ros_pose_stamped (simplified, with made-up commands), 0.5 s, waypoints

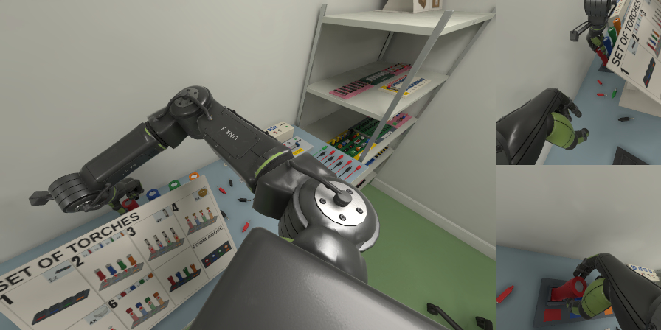R 556 -157 127, -1 -1 -100, 63 -78 0, 43, tips 15 18 124, 24 76 126, 6 76 125, -10 39 62, -22 41 56. L 556 196 232, 0 0 -100, -50 87 0, 13, tips 15 -27 124, 15 -66 125, 7 -44 74, -10 -40 66, -21 -39 60. Base. Head -59 44. Camera 67 -69 619, 37 -62 -70, -86 -51 0
right_pose: {position: {x: 0.5563, y: -0.1567, z: 0.1267}, orientation: {x: 0.943, y: 0.332, z: -0.005, w: 0.002}}
right_gripper: {position: 0.0430}
right_thumb: {thumb_x: 0.0148, thumb_y: 0.0176, thumb_z: 0.1243}
right_index: {index_x: 0.0242, index_y: 0.0756, index_z: 0.1256}
right_middle: {middle_x: 0.0064, middle_y: 0.0756, middle_z: 0.1253}
right_ring: {ring_x: -0.0101, ring_y: 0.0392, ring_z: 0.0622}
right_little: {little_x: -0.0220, little_y: 0.0407, little_z: 0.0560}
left_pose: {position: {x: 0.5564, y: 0.1957, z: 0.2316}, orientation: {x: 0.259, y: -0.966, z: 0.001, w: 0.000}}
left_gripper: {position: 0.0128}
left_thumb: {thumb_x: 0.0151, thumb_y: -0.0271, thumb_z: 0.1244}
left_index: {index_x: 0.0152, index_y: -0.0662, index_z: 0.1255}
left_middle: {middle_x: 0.0066, middle_y: -0.0436, middle_z: 0.0743}
left_ring: {ring_x: -0.0099, ring_y: -0.0398, ring_z: 0.0657}
left_little: {little_x: -0.0212, little_y: -0.0391, little_z: 0.0597}
base: {forward: 0.0000, left: 0.0000, turn_left: 0.000}
head: {pan: -1.031, tilt: 0.769}

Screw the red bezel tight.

right_pose: {position: {x: 0.5578, y: -0.1579, z: 0.1260}, orientation: {x: 0.691, y: 0.723, z: -0.004, w: -0.004}}
right_thumb: {thumb_x: 0.0150, thumb_y: 0.0171, thumb_z: 0.1244}
right_index: {index_x: 0.0243, index_y: 0.0751, index_z: 0.1257}
right_middle: {middle_x: 0.0063, middle_y: 0.0749, middle_z: 0.1253}
right_ring: {ring_x: -0.0100, ring_y: 0.0392, ring_z: 0.0652}
right_little: {little_x: -0.0216, little_y: 0.0397, little_z: 0.0587}
left_pose: {position: {x: 0.5569, y: 0.1953, z: 0.2314}, orientation: {x: 0.259, y: -0.966, z: 0.001, w: 0.000}}
left_gripper: {position: 0.0116}
left_thumb: {thumb_x: 0.0155, thumb_y: -0.0273, thumb_z: 0.1244}
left_index: {index_x: 0.0147, index_y: -0.0657, index_z: 0.1253}
left_middle: {middle_x: 0.0065, middle_y: -0.0437, middle_z: 0.0743}
left_ring: {ring_x: -0.0100, ring_y: -0.0399, ring_z: 0.0657}
left_little: {little_x: -0.0209, little_y: -0.0390, little_z: 0.0597}
base: {forward: -0.0002, left: 0.0004, turn_left: 0.001}
head: {pan: -1.016, tilt: 0.769}
